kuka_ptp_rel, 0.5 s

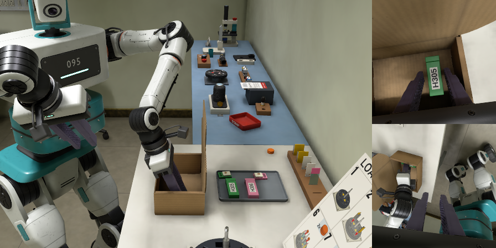R joints 103 56 -80 85 -48 100 -89, 437 -215 289, -19 57 -80, -80 -57 -21, 26. L joints 105 0 -124 86 -91 69 121, 514 34 25, 30 22 -93, 58 -81 0, 45. Torso joints 298. Base. Camera 1034 -665 680, -53 73 -44, 81 59 0

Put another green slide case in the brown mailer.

R: PTP_REL {A1 0.02, A2 -0.10, A3 -0.01, A4 -0.07, A5 -0.01, A6 0.02, A7 0.04}
L: PTP_REL {A1 11.90, A2 11.39, A3 3.77, A4 16.98, A5 2.77, A6 2.22, A7 -4.45}
